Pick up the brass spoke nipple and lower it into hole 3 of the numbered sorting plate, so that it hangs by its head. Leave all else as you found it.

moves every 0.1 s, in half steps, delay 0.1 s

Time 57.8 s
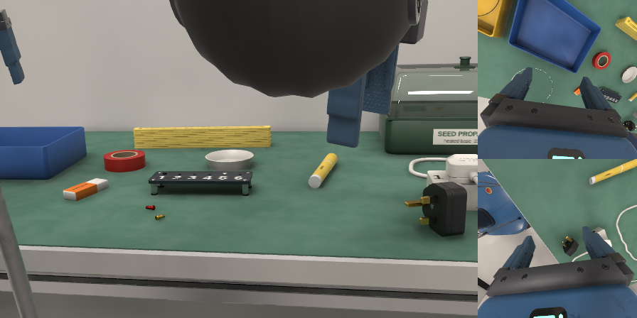C514 R529527397495599516547488587094e507494316 L411521452513598517598485513094e400485365

hold
R494500501501498498500
R488498504504494498500
R475498507515486493500
R461498514527478490491
R443498521542470485500
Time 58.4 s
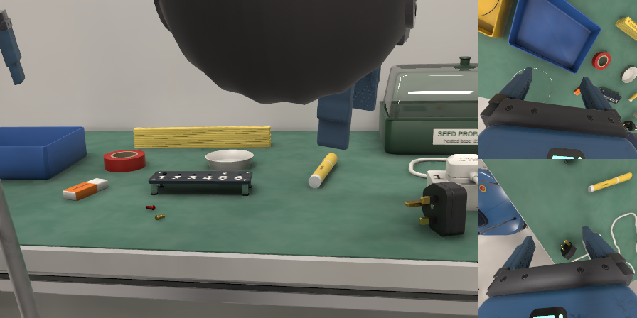C514 R525527398497597523540480589087e506494313 L411521452513598517598485513094e400485365

R427496527554464482488
R413498527551460482500
R401500526541456483484
R396508523517452483500
R397520518488452482483
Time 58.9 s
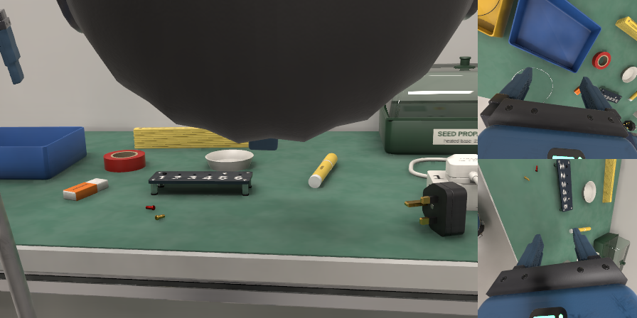C514 R503527405496581559501441581057e503493293 L411521452513598518598485513094e400485365

R402530514463450479500
R409536507445448474488
R423538502442446471500
R437540500445446474496
R455542498459448479500
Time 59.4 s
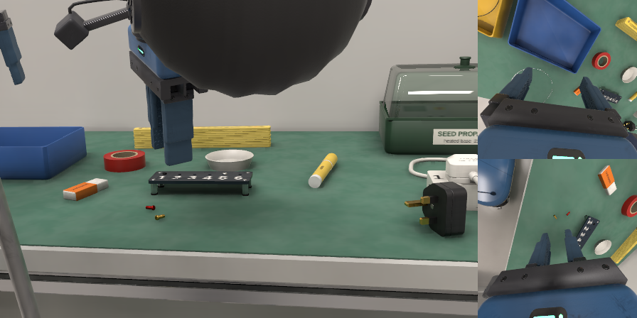C514 R479536408497598520450481585027e502494317 L411521452513598517598485513094e400485365

R470542498476452486500
R484538499490466493500
R493526500497486498500
R500514500
hold
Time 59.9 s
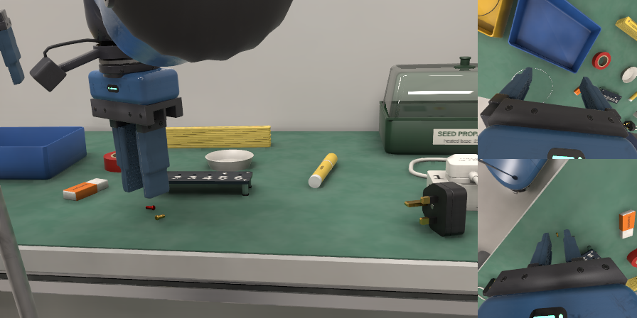C514 R473546408504600503426500567027e497491330 L411521452513598517598485513094e400485365

R500500500
hold
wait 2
R501502498500500500495
R501506498500498500500
R501508498501496498490
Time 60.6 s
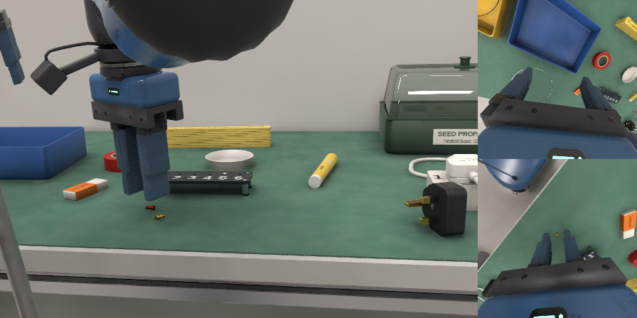C514 R473546408503600503426500567026e497491330 L411521452513598517598485513094e400485365

R501510498
R500510497
R500510497
R501512498
R500512500
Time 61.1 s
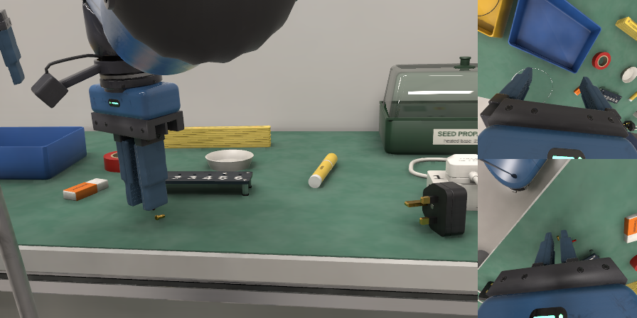C514 R473549407504600504425500566017e497492329 L411521452513598517598485513094e400485365

R500510500502498501500
R500510500
R501510498
R500510500
R500510500
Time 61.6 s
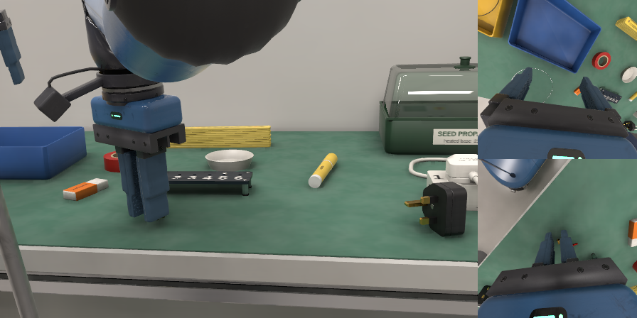C514 R473553407504600505424500565017e497492329 L411521452513598517598485513094e400485365

R500510500
R500510500
R500508500
R500500500
hold
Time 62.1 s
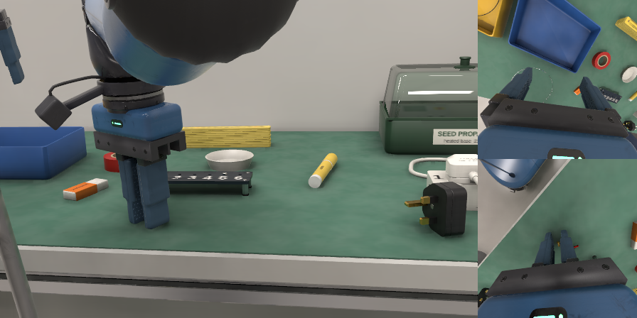C514 R473554407504600505424500566017e497492329 L411521452513598518598485513094e400485365

hold
hold
hold
hold
R500498500499502502500
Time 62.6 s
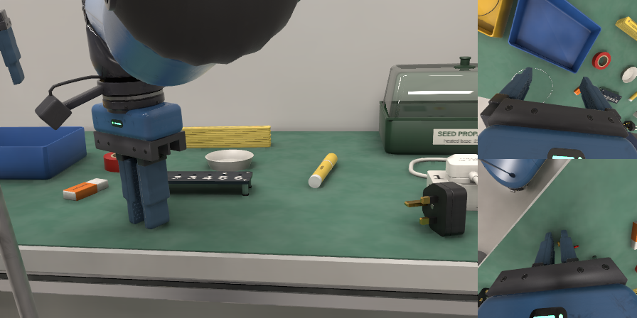C514 R473554407504600505424500565017e497492329 L411521452513598517598485513094e400485365

R500496500
hold
R502500501
R500502500
R500502500
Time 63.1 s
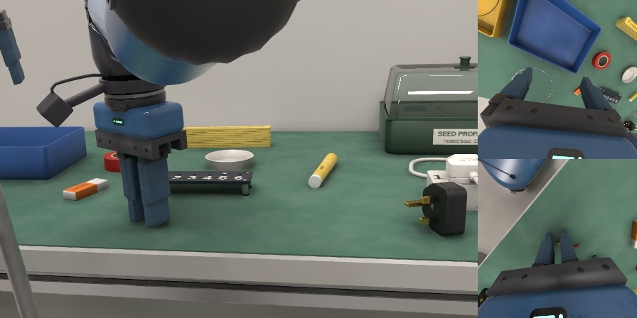C514 R473554407503600504425500566017e497492329 L411521452513598517598485513094e400485365

R500502500
hold
R500500500500500500483
hold
hold
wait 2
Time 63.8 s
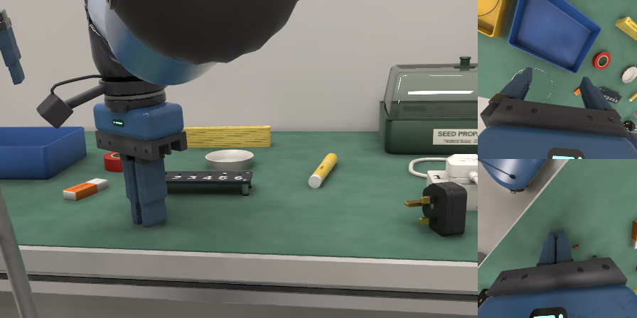C514 R473554407503600504425500566005e497492329 L411521452513598517598485513094e400485365

hold
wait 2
R500492500
R502482501502504501500
R501468506504516508500
R501456513507530517500
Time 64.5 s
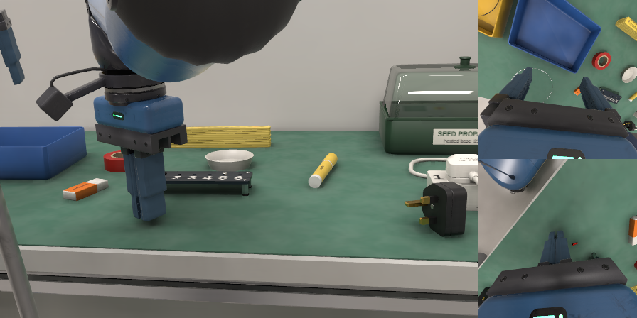C514 R474552408502600505427498568004e497492329 L411521452513598517598485513094e400485365

R503452524510544527500
R505454531511556532500
R506462536512564535500
R510468539510566539500
R511474540509564540500
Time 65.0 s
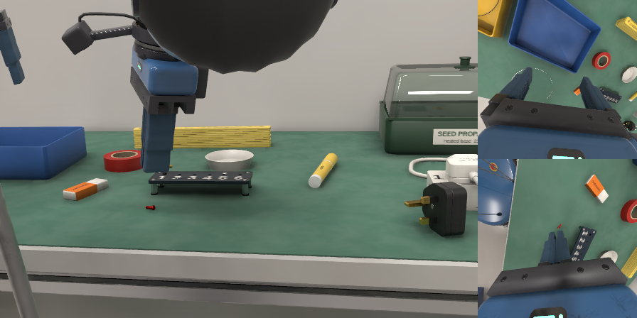C514 R475540415480596519472475593004e500492326 L411521452513598517598485513094e400485365

R513480541507564542500
R514486539506564543500
R516488540506564543500
R517494539503564544500
R518500537502562546500
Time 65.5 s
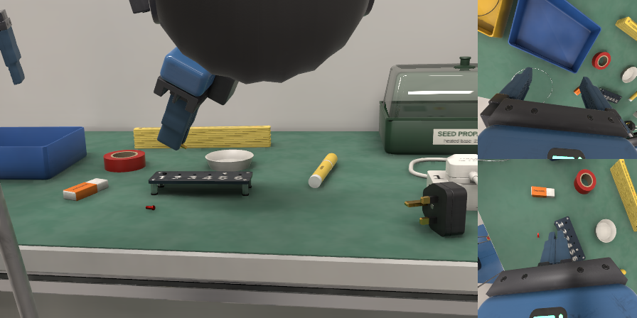C514 R479535427462582543541473587004e503493322 L411521452513598517598485513094e400485365

R518508537502560546500
R518516534503556544500
R515524528502544536500
R511528520502530526500
R505526513502516514500
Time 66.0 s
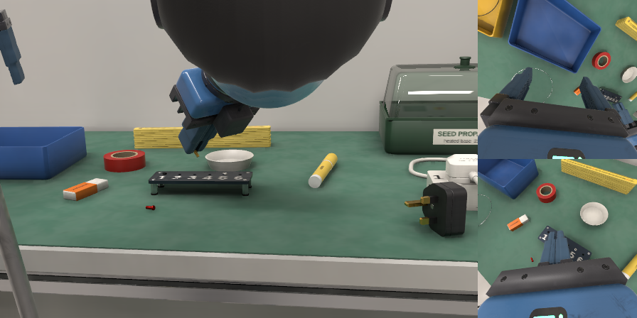C514 R483539436460566564583497555004e504494318 L411521452513598517598485513094e400485365

R500520507
R499510502
R498504499
hold
hold
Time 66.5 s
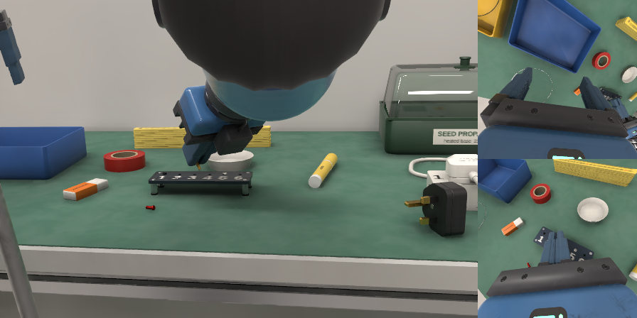C514 R484543437460563566586500551004e504494319 L411521452513598517598485513094e400485365

hold
R498498503
R495500507
R493504510
R495506511
R497506508
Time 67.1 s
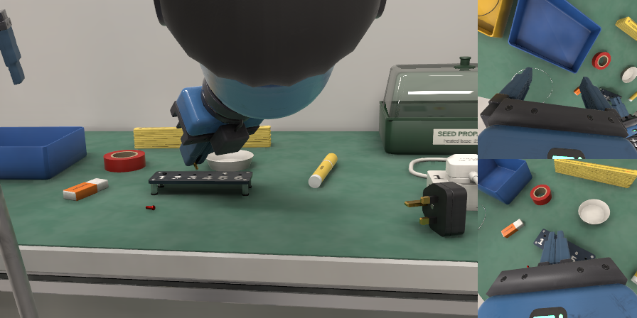C514 R482544439460563566586500552004e504494321 L411521452513598517598485513094e400485365

R498506503
R500506500
R500504500
R500502500
R500502500
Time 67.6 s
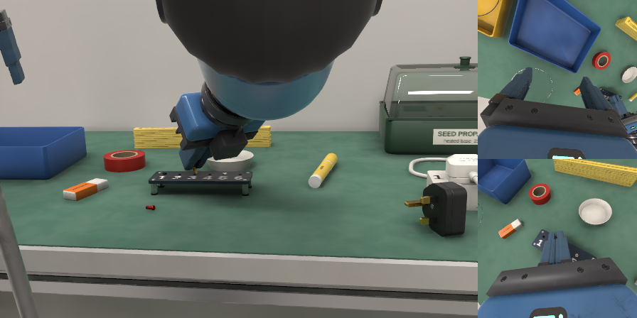C514 R482545440460563566586500552004e504493322 L411521452513598517598485513094e400485365

R500502500505500503500
R500502500511500508500
R500502497518500513500
R502502497522500513500
R502500497524500514500
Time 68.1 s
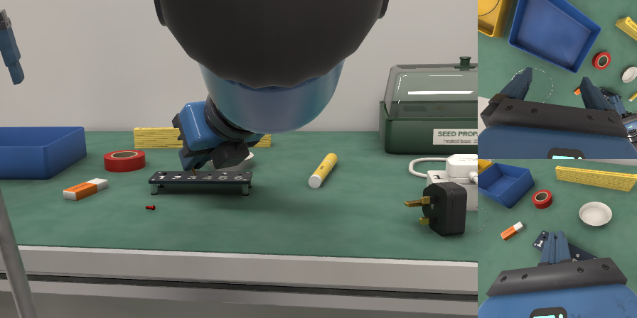C514 R482545439456553572586501552004e505494320 L411521452513598517598485513094e400485365

R502498497526500516500
R502500497526500516500
R503500495524500514500
R503500495521502512500
R504500498516502509500
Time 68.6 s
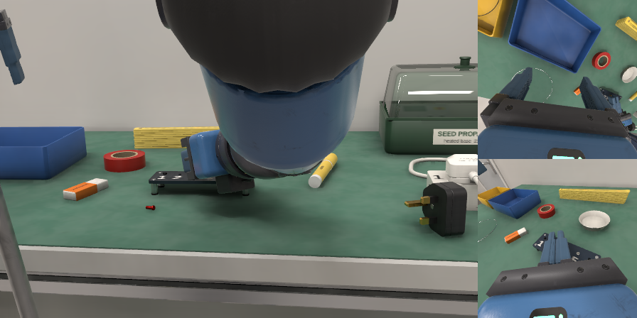C514 R483545438450528582586501552004e505494318 L411521452513598517598485513094e400485365

R501500498509500504500
hold
R500500500
hold
hold
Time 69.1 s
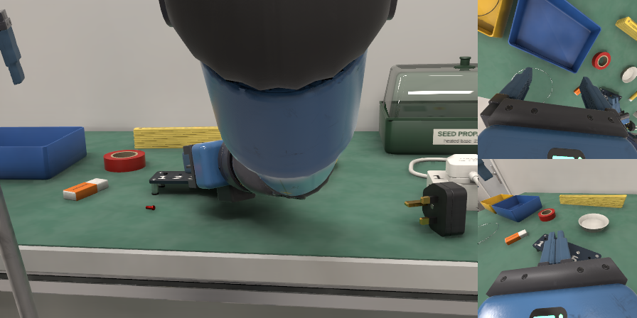C514 R483545438450522584586500552004e505494319 L411521452513598517598485513094e400485365

hold
R500502500
R500504500500500500510
R500504500500500500509
hold
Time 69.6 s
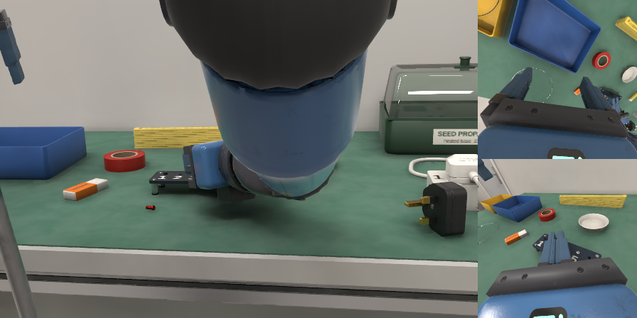C514 R483545438450522584586500552004e505494319 L411521452513598517598485513094e400485365

hold
hold
R500494500
R501486498498500499500
R500478497491500496500
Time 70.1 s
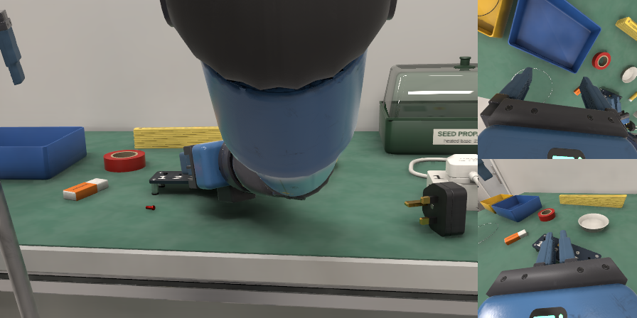C514 R483545438450522584586500552013e505494319 L411521452513598517598485513094e400485365

R500472497484500491505
R500470497479500488500
R502472497474500484514
R503472495469498481500
R506474492463500476509
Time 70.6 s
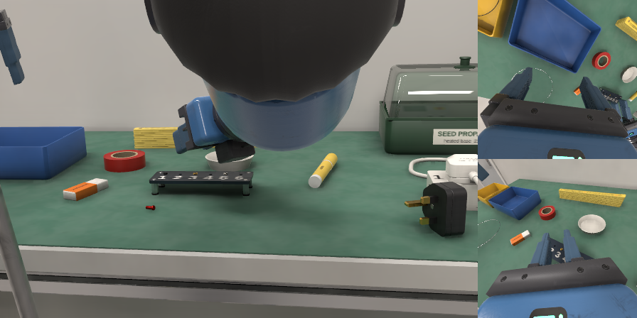C514 R483538437453542577585500552027e505494314 L411521452513598517598485513094e400485365

R509476487461502475500
R513478482462502478504
R517480480468500483500
R517484475476500486500
R513488478485500490500
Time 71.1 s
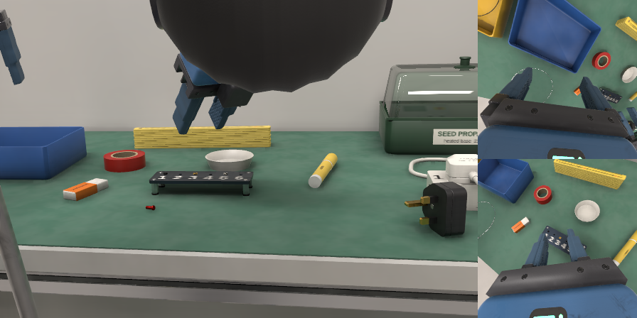C514 R486531433465573559586500551039e504494318 L411521452513598517598485513094e400485365

R509492484493500495500
R504496491
hold
R500500500
hold
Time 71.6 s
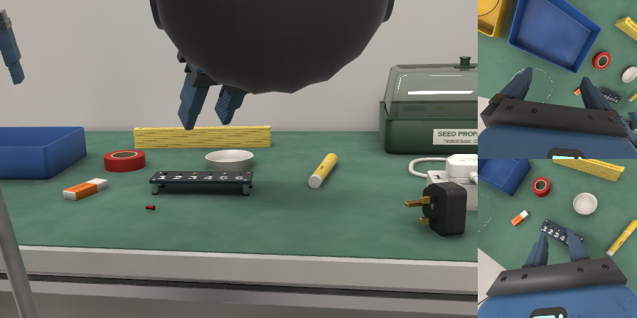C514 R488530430467577555586500551039e504494318 L411521452513598517598485513094e400485365

hold
hold
hold
hold
hold
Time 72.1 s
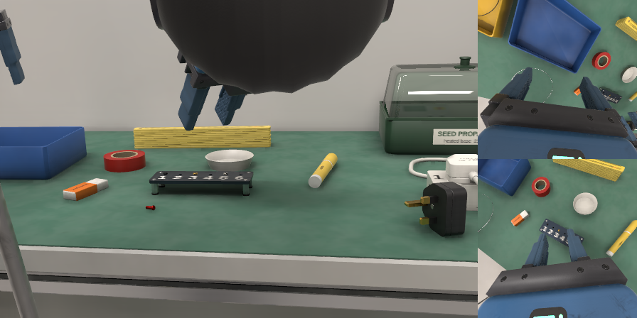C514 R488530430467577555586500551039e504494318 L411521452513598517598485513094e400485365

done
